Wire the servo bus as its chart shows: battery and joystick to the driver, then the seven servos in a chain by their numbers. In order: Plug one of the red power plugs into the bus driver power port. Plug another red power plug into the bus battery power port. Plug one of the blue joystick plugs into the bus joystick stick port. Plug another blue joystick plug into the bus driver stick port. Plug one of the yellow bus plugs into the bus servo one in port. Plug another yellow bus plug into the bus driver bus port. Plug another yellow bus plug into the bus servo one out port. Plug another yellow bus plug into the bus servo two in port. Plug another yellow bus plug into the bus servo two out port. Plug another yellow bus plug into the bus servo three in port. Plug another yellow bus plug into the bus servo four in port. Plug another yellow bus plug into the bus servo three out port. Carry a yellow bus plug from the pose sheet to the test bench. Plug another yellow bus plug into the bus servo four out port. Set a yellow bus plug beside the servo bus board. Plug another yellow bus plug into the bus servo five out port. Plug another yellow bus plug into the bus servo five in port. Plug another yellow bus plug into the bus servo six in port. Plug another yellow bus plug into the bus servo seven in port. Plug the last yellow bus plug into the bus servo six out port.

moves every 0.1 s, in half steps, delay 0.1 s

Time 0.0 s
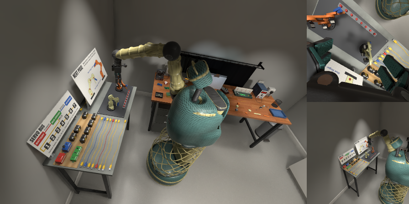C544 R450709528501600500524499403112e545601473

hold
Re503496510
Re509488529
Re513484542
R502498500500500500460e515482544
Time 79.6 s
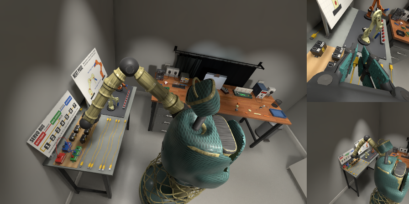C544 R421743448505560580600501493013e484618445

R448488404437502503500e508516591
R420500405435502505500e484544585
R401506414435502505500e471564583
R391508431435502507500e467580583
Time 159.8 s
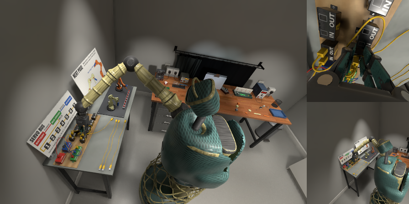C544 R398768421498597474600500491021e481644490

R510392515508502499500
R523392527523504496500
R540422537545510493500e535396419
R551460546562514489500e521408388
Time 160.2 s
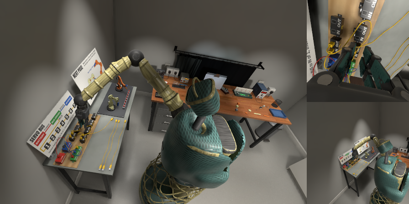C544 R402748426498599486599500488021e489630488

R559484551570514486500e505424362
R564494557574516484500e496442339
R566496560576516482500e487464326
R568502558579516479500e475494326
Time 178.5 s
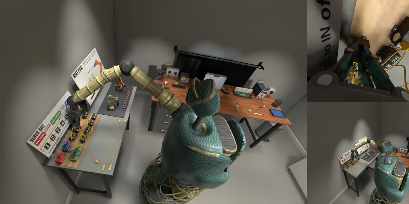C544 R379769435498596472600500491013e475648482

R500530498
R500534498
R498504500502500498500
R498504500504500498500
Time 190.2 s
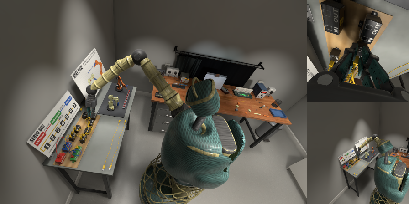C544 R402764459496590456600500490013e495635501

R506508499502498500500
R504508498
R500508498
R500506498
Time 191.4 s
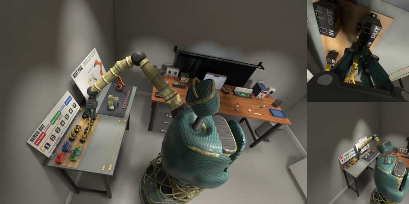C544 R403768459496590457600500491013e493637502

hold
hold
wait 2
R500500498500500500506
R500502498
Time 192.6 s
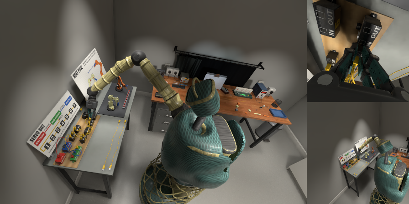C544 R403768459496590456600500491013e493637502

hold
R500504498506502499500
R500502498512502499500
R500502498516500498500
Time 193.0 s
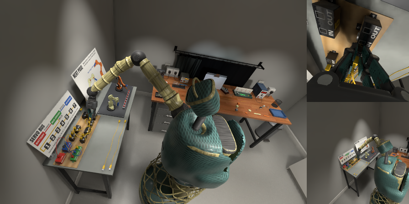C544 R403768459496591458600500491013e493637501

R500500498518500498500
R500502500518500498500
R500502500518500498500
R500504500518500498500
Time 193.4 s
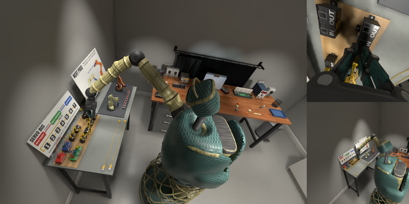C544 R403768459497595469600500491014e490631491

R500504500518500498500
R500506502514500498500
hold
hold
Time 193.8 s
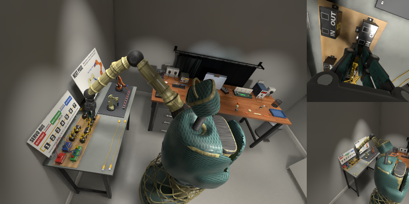C544 R403768459498598479600500491013e488627481

R500508502502500500490
hold
hold
hold
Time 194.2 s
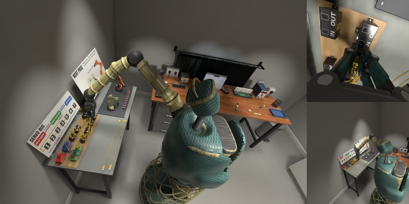C544 R403768459498598479600500491013e488627481

hold
R500506500500500500500
R500508502498500500500
R500508502496500500500
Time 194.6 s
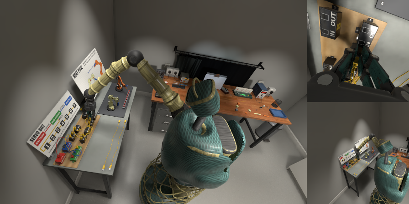C544 R403768459498598478600500491013e488627481

R500510502
R500514500500500500500
R500518500
R500522500
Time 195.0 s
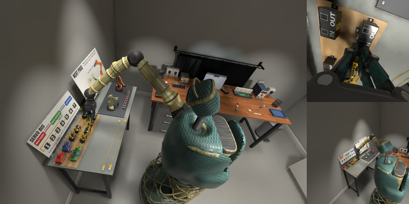C544 R403768459498597475600500491013e488629484

R500524500
R500522500
R500526500
R500532500
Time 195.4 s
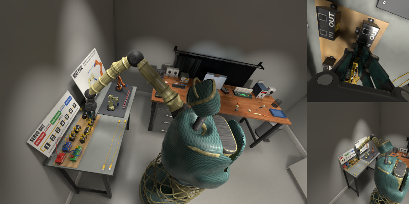C544 R403769459497597475600501491013e488630485

R500536500
R498504500502500498500
hold
hold
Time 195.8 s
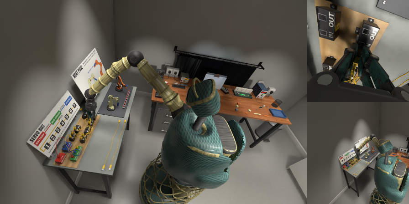C544 R403769459498597474600500491013e488630486

hold
hold
hold
R500504500502502500500
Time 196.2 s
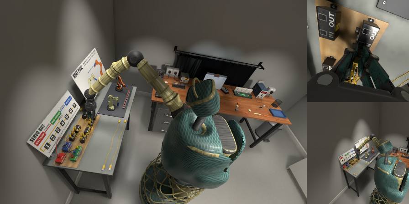C544 R403769459498597475600500492013e488630485

R500506500
hold
R500506500
hold
hold
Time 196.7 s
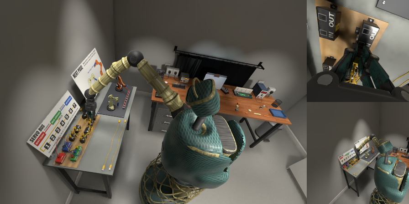C544 R403769459498597475600500491013e488629485

R500500500500500500500
hold
hold
hold
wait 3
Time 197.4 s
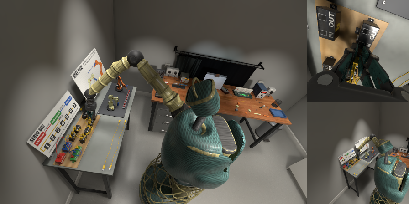C544 R403769459498597475600500491013e488629485

hold
R500500500500500500510
R500500500500500500508
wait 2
R502494498
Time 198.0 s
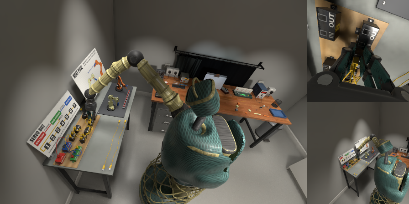C544 R403769459498597475600500491021e488629485

R502478500502500500500
R500452504
R501408508
R501368510
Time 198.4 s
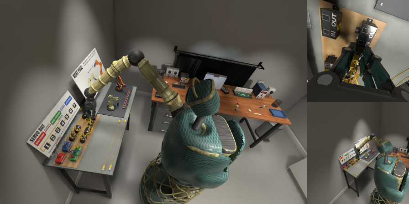C544 R403765460498597476600500491021e491626484

R503346512502506498500
R501346510506514499500e563422463
R499356506512530497500e554418428
R500366502519548494500e542420394
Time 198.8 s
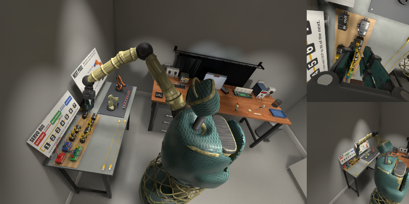C544 R403735463496597478599501486021e504611482

R500372500523562489500e529430366
R500382500524570487500e516448355
R498398500524572485500
R498418500522572480497
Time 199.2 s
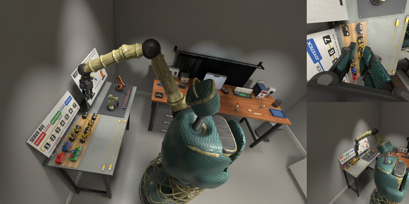C544 R403708464497600494584500446021e512596456

R500448498519572476500
R505476492515572475500
R514494481513572473500
R528500467509574471500
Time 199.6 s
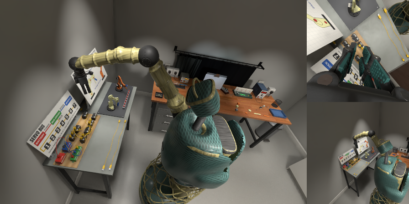C544 R404695463512599505545499411018e507597434

R542500448505572470500
R551500437501572472500e484518448
R556500434497572472500e493510457
R556500434493572471500e499504472
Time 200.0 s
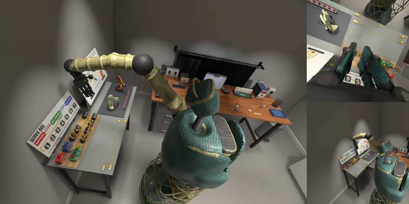C544 R412695454534594497493500400018e501602421

R554500434489574473500e506498485
R554500432485574474500e515490490
R554498432481572476500e525482493
R554498434478572479500e542466521
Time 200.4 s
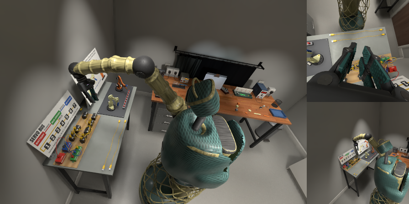C544 R424695440543585470442500418018e503601416

R552498433476574483500e556454537
R551496437474572485500e564454521
R547496441475568489500e562460501
R538498446479558494500e559466493
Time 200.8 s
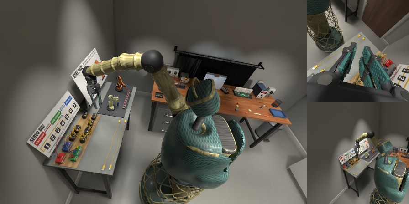C544 R435695426528573437409500459018e514593420

R526498463484538496500e543476495
R516500484490520499500
R505502494496508500500
hold
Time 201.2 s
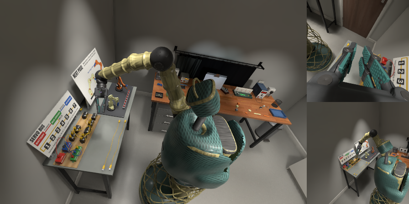C544 R441694418509564424401500488018e523588418

hold
hold
R500498500
R500488502e500488500
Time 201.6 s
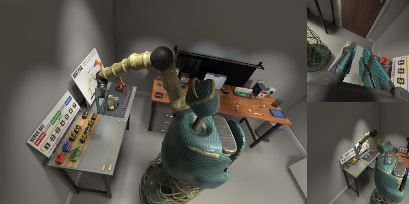C544 R441694417509564423401500489018e524588418

R500470500e500470500
R500456498e500458500
R500454498e500456500
R500460500e498458500
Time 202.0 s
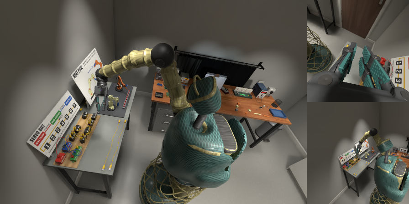C544 R441689417509564423401500489018e524582418

R500474500e498470500
hold
hold
hold
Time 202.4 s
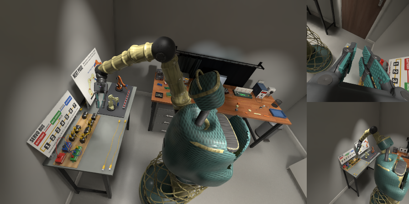C544 R441683417509564423401500488018e524576418

hold
hold
B500500499
B500500495
B500500488
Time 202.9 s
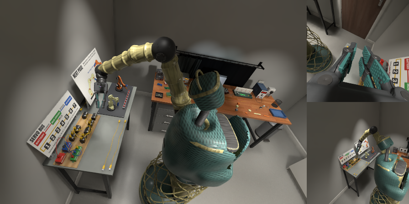C544 R441683417509564423401500489018e524576418

B500500481
B500500474
R502498502500502500500 B500500468
B500500461
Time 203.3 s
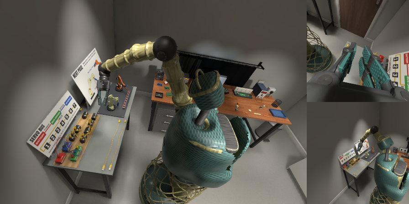C544 R443683426505564423400500494018e526576422

B500500455
B500500449
B500500443
R500500500 B500500438
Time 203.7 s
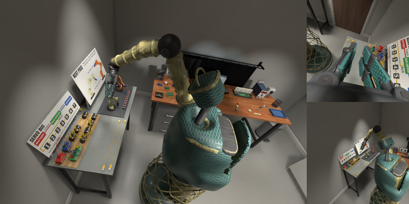C544 R451683446494564423400500508018e533576432

R502500500 B500500434
B500500429
R502500500 B500500425
B500500422
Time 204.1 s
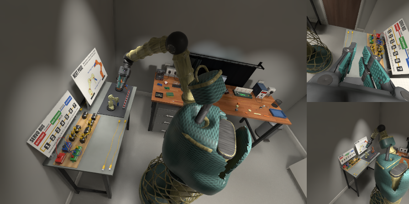C544 R467683474479564426404500527018e544576444

B500500420
R500498500 B501500417
B501500416
B500500415
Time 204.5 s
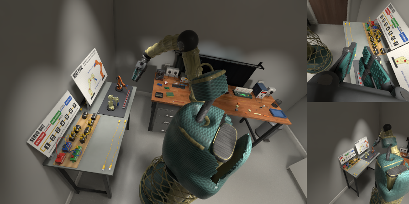C544 R494683504462564433413500549018e562576456

B500500415
B500500415
B500500416
B500500417
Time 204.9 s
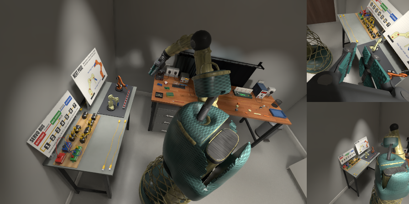C544 R530683527446564445428500570018e583576463

B500500419
B500500421
B500500425
B500500428
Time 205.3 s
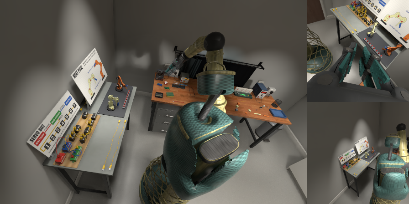C544 R568683539434564459447500585018e604576465

B500500433
R498500498 B500500437
B500500442
R496500500 B500500448
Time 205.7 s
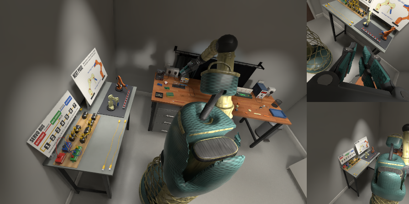C544 R601683543427564474466500594018e621576463

B500500453
B500500459
B500500466
B500500473
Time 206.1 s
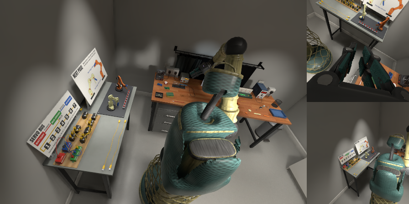C544 R624683541424564484480500598018e633576459

B500500479
R496500500 B501500486
hold
R496500502 B503500499
